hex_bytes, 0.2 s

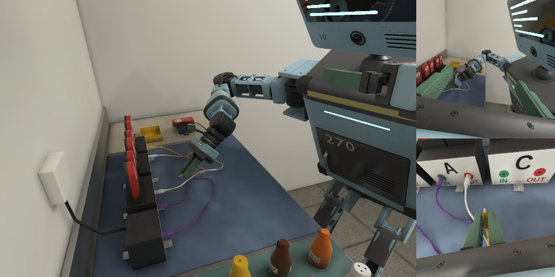R -99 476 715, -64 66 -39, -52 0 85, 11. L 236 90 389, -28 7 96, 96 4 28, 110. Base. Camera 527, -2 44 90, 100 5 0

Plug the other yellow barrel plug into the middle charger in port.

8998EE8D966E804966FFF800800800800800800000800800800
